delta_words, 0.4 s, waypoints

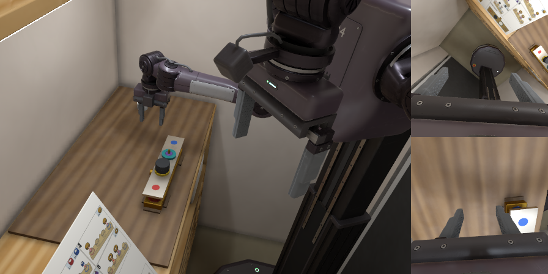R -107 695 975, 0 100 -1, 98 -1 -20, 57. L 110 277 334, 0 100 0, -49 0 87, 110. Base. Camera 809, 7 61 79, 99 -11 0

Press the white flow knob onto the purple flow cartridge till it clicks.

R left 39 down 26 away 136 tipaway 1 cw 18 L away 1 tipaway 0 B500500500
